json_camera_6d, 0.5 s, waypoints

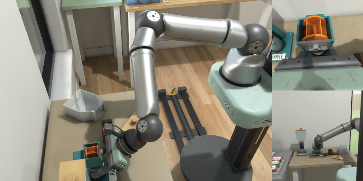R -128 235 778, -74 58 34, -17 -66 73, 52. Camera 752, -1 -74 -67
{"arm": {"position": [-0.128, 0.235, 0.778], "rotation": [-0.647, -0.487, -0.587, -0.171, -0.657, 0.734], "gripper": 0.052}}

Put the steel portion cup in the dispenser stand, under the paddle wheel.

{"arm": {"position": [-0.128, 0.243, 0.786], "rotation": [-0.646, -0.487, -0.587, -0.172, -0.657, 0.734], "gripper": 0.040}}
